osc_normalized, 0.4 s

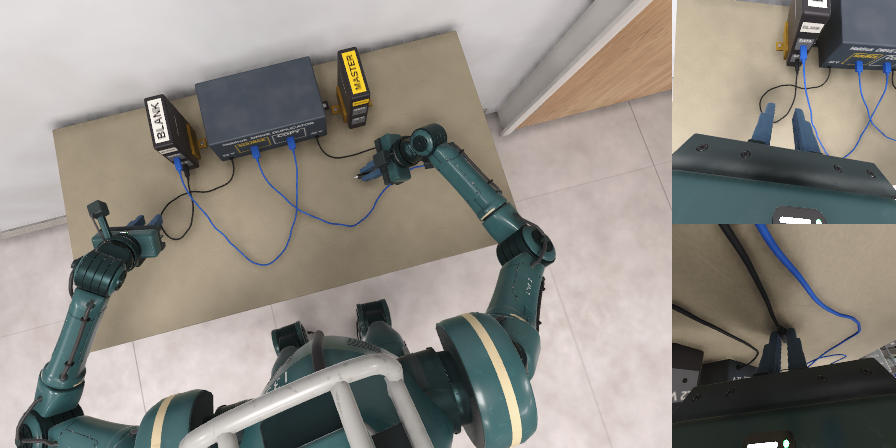R 484 -194 16, 3 60 -80, -100 5 0, 10. L 461 290 187, 54 -12 -83, -21 -98 0, 26. Base. Camera 216 -47 1054, 16 -4 -99, -26 -97 -1

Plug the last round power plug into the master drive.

[0.027, -0.001, 0.221, -0.001, 0.000, -0.226, 1.00, 0.000, 0.000, 0.000, 0.000, 0.000, 0.000, 0.53, 0.000, 0.000, 0.000]
